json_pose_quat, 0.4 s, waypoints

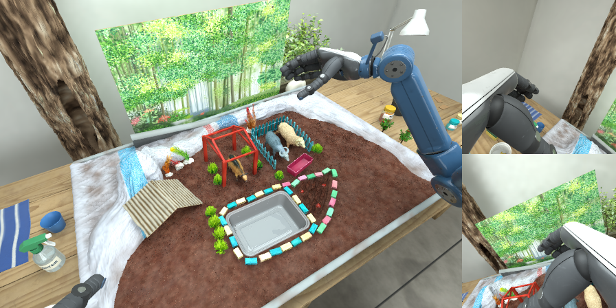R 521 -583 375, 79 38 -49, 48 -87 10, 123, tips 22 -6 177, 30 136 179, 6 141 178, -18 141 173, -40 139 150. L 808 139 407, 38 -79 -48, -92 -27 -29, 136, tips 21 15 175, 30 -148 177, 6 -149 178, -18 -150 173, -40 -147 146. Camera 496 172 763, 23 -68 -70, -96 -29 -3
{"right": {"position": [0.521, -0.583, 0.375], "rotation": [0.084, -0.829, -0.239, -0.499], "gripper": 0.123, "thumb": [0.022, -0.006, 0.177], "index": [0.030, 0.136, 0.179], "middle": [0.006, 0.141, 0.178], "ring": [-0.018, 0.141, 0.173], "little": [-0.040, 0.139, 0.150]}, "left": {"position": [0.808, 0.139, 0.407], "rotation": [0.194, 0.643, -0.572, 0.470], "gripper": 0.136, "thumb": [0.021, 0.015, 0.175], "index": [0.030, -0.148, 0.177], "middle": [0.006, -0.149, 0.178], "ring": [-0.018, -0.150, 0.173], "little": [-0.040, -0.147, 0.146]}}

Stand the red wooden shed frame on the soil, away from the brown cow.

{"right": {"position": [0.580, -0.556, 0.320], "rotation": [-0.022, -0.867, -0.280, -0.411], "gripper": 0.111, "thumb": [0.021, 0.008, 0.178], "index": [0.030, 0.135, 0.179], "middle": [0.006, 0.136, 0.178], "ring": [-0.018, 0.138, 0.173], "little": [-0.040, 0.140, 0.150]}, "left": {"position": [0.808, 0.140, 0.408], "rotation": [0.194, 0.642, -0.572, 0.471]}}
